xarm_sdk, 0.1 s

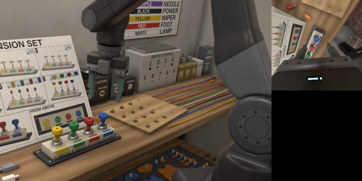R 422 254 142, 0 0 -100, -46 -89 0, 71. Base. Camera -448 431 492, 90 -28 -34, -25 -96 11
arm.set_servo_cartesian([421.9, 254.1, 142.1, 179.9, 0.0, -27.4])
arm.set_gripper_position(548)
base.move(0.0, 0.0, 0.0)

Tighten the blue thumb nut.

arm.set_servo_cartesian([410.7, 257.3, 175.5, 179.8, 0.0, -19.4])
arm.set_gripper_position(849)
base.move(0.1, -0.1, 0.0)
